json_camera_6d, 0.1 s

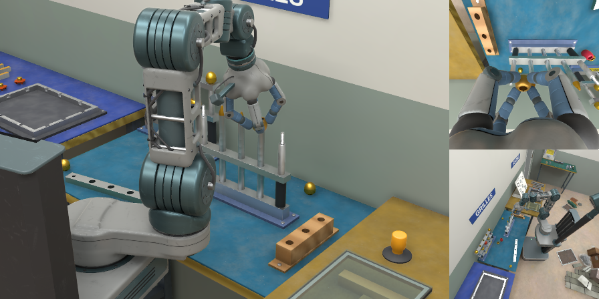R 73 -64 1546, 23 72 66, -10 -65 75, 25, tips 0 -23 156, 21 0 156, 0 21 156, -24 0 156. Base. Camera 1709, -1 -89 -45
{"arm": {"position": [0.073, -0.064, 1.546], "rotation": [-0.968, 0.240, 0.076, -0.103, -0.653, 0.750], "gripper": 0.025, "thumb": [0.000, -0.023, 0.156], "index": [0.021, 0.000, 0.156], "middle": [0.000, 0.021, 0.156], "ring": [-0.024, 0.000, 0.156]}, "base": [0.000, 0.000, 0.000]}

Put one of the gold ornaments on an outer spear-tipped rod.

{"arm": {"position": [0.079, -0.093, 1.565], "rotation": [-0.968, 0.239, 0.077, -0.100, -0.649, 0.754], "gripper": 0.011, "thumb": [0.000, -0.009, 0.150], "index": [-0.001, 0.000, 0.145], "middle": [0.000, -0.001, 0.145], "ring": [-0.002, 0.000, 0.145]}, "base": [0.000, 0.000, 0.000]}
